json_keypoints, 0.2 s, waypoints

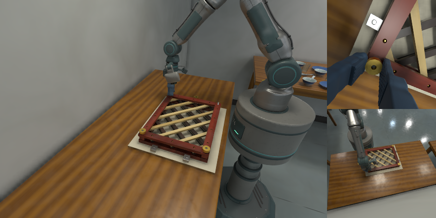R 510 -161 77, 1 10 -99, 22 97 10, 26. Base. Camera 585 742 576, -3 -83 -56, -100 3 2
{"arm": {"points": [508.6, -173.2, 196.6, 505.2, -183.2, 74.8, 515.2, -138.6, 79.6]}, "base": [0.0, 0.0, 0.000]}

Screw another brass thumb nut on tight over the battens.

{"arm": {"points": [509.2, -173.8, 197.2, 504.3, -177.4, 76.0, 528.3, -149.9, 79.7]}, "base": [0.0, 0.1, 0.000]}
